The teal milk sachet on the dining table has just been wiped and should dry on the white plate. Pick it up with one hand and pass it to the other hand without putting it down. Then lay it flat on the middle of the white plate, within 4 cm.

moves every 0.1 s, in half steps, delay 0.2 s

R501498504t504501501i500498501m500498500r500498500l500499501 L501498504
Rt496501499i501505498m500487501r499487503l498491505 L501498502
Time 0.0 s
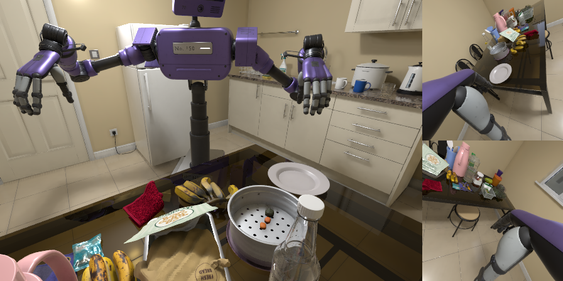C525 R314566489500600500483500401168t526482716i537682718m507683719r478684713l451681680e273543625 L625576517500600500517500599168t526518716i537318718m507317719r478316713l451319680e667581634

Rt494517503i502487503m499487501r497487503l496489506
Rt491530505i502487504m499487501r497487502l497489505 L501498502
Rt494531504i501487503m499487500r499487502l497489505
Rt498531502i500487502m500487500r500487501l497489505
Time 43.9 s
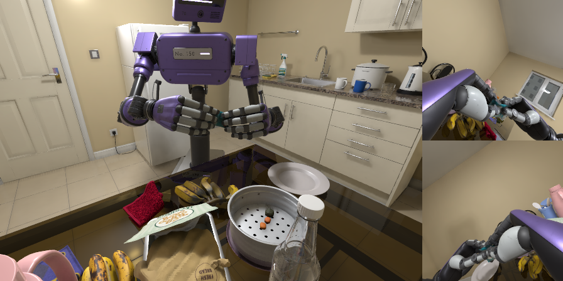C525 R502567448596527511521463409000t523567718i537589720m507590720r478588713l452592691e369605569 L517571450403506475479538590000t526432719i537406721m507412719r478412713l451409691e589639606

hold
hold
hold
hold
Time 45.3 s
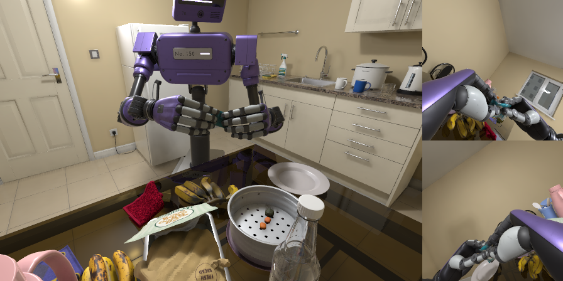C525 R502567448596527511521463409000t523567718i537590720m507590719r478589713l451593691e369605569 L517572450403506475479538590000t526432719i537406720m507412720r478412713l451409691e589639606

Rt502472501i500528500m500530500r500532501l501528500
Rt500479500i500518499m500520499r501519499
Rt500492499i500509498r500512499l501509499
Li499512496
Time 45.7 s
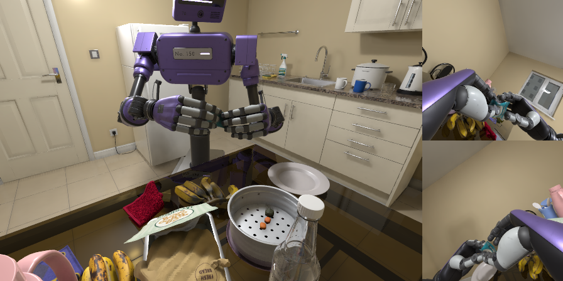C525 R503567448596527511521463410054t526541718i537621721m507622719r478622714l451625692e369605569 L517572450403506475479538590000t525432719i537407720m507412720r478412713l451409691e589639606

hold
Ri500501500
hold
hold
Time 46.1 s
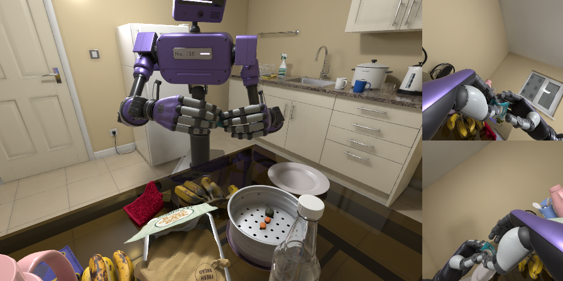C525 R502567448596527511521463409060t526539717i537625719m507625719r478626713l451629691e369605569 L517571450403506475479538590000t526432719i537407721m507412720r478412713l451409691e589639606

hold
hold
hold
R492494502
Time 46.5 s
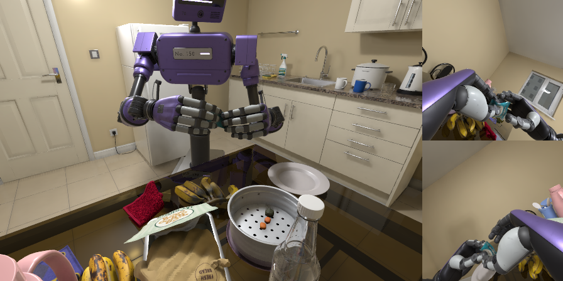C525 R502567448596527511521463409061t526539717i537625719m507625719r478626713l451629691e369605569 L517571450403506475479538590000t526432719i537407721m507412720r478412713l451409691e589639606

R479492500
R462486498 L513496501500500494500
R451482497 L528494496498498486500
R441474496499500502500 L549492490496496478500
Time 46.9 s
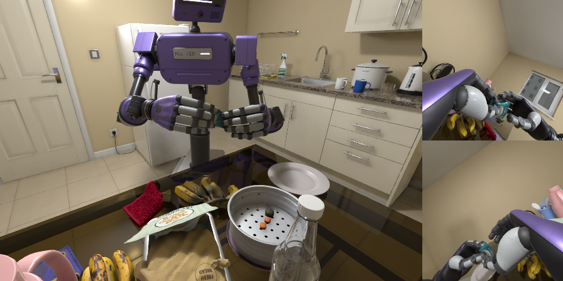C525 R498566448596527511520463409061t526539717i537625719m507625719r478626713l451629691e366605569 L518572450403508475480538590000t526432719i538407720m507412720r478412713l451409691e590639606

R430470495498502507500 L561492487496494472500
R422464495498504513500 L570490484497494468500
R422460495497506518500e434452479 L574490483496494464500
R428460496495506518500 L578494482495492462500
